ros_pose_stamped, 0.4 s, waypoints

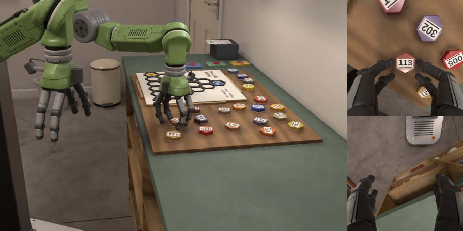R 393 -238 147, 0 0 -100, 0 100 0, 126, tips 18 -74 147, 18 74 147, -18 74 147, -18 -74 147. L 552 97 31, -1 0 -100, 92 -40 -1, 45, tips 18 31 146, 18 -30 146, -18 -31 146, -18 31 146. Base. Camera 902 -1003 554, -28 87 -40, 95 31 2
right_pose: {position: {x: 0.3927, y: -0.2384, z: 0.1471}, orientation: {x: 0.000, y: -1.000, z: 0.000, w: 0.001}}
right_gripper: {position: 0.1261}
right_thumb: {thumb_x: 0.0184, thumb_y: -0.0738, thumb_z: 0.1467}
right_index: {index_x: 0.0184, index_y: 0.0736, index_z: 0.1467}
right_middle: {middle_x: -0.0184, middle_y: 0.0736, middle_z: 0.1467}
right_ring: {ring_x: -0.0184, ring_y: -0.0736, ring_z: 0.1467}
left_pose: {position: {x: 0.5525, y: 0.0975, z: 0.0314}, orientation: {x: -0.836, y: -0.549, z: 0.003, w: 0.002}}
left_gripper: {position: 0.0445}
left_thumb: {thumb_x: 0.0184, thumb_y: 0.0308, thumb_z: 0.1463}
left_index: {index_x: 0.0184, index_y: -0.0297, index_z: 0.1463}
left_middle: {middle_x: -0.0184, middle_y: -0.0312, middle_z: 0.1461}
left_ring: {ring_x: -0.0184, ring_y: 0.0312, ring_z: 0.1461}
base: {forward: 0.0000, left: 0.0000, turn_left: 0.000}

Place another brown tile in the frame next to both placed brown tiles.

right_pose: {position: {x: 0.3923, y: -0.2383, z: 0.1472}, orientation: {x: 0.000, y: -1.000, z: 0.000, w: 0.000}}
left_pose: {position: {x: 0.5521, y: 0.0984, z: 0.0430}, orientation: {x: -0.836, y: -0.549, z: 0.002, w: 0.001}}
left_gripper: {position: 0.0249}
left_thumb: {thumb_x: 0.0184, thumb_y: 0.0264, thumb_z: 0.1458}
left_index: {index_x: 0.0184, index_y: -0.0248, index_z: 0.1458}
left_middle: {middle_x: -0.0184, middle_y: -0.0259, middle_z: 0.1463}
left_ring: {ring_x: -0.0184, ring_y: 0.0259, ring_z: 0.1463}
